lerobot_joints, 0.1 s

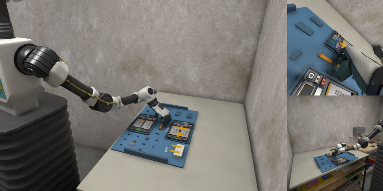R joints 37 12 44 -27 -72 80, 552 -453 16, 0 1 -100, 18 -98 -1, 8, tips 17 31 106, 18 64 108, 7 43 74, -10 40 66, -22 39 59. Torso joints 458. Base. Camera -434 -900 682, 79 47 -40, 51 -86 0
{"j1.pos": 36.9, "j2.pos": 12.1, "j3.pos": 44.2, "j4.pos": -26.8, "j5.pos": -72.2, "j6.pos": 79.7, "grip.pos": 8, "thumb_x.pos": 17.3, "thumb_y.pos": 30.8, "thumb_z.pos": 105.9, "index_x.pos": 18.0, "index_y.pos": 63.9, "index_z.pos": 107.7, "middle_x.pos": 6.6, "middle_y.pos": 43.4, "middle_z.pos": 73.9, "ring_x.pos": -10.2, "ring_y.pos": 40.1, "ring_z.pos": 66.0, "little_x.pos": -21.6, "little_y.pos": 38.7, "little_z.pos": 59.2, "t1.pos": 457.8, "forward.pos": 0.0, "left.pos": 0.0, "turn_left.pos": 0.0}

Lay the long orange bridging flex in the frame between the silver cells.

{"j1.pos": 37.2, "j2.pos": 12.0, "j3.pos": 43.2, "j4.pos": -27.1, "j5.pos": -71.4, "j6.pos": 80.1, "grip.pos": 9, "thumb_x.pos": 17.4, "thumb_y.pos": 30.7, "thumb_z.pos": 105.9, "index_x.pos": 18.0, "index_y.pos": 63.7, "index_z.pos": 107.6, "middle_x.pos": 6.6, "middle_y.pos": 43.3, "middle_z.pos": 73.6, "ring_x.pos": -10.2, "ring_y.pos": 40.2, "ring_z.pos": 66.2, "little_x.pos": -21.3, "little_y.pos": 38.6, "little_z.pos": 59.1, "t1.pos": 457.8, "forward.pos": 0.1, "left.pos": 0.0, "turn_left.pos": 0.0}
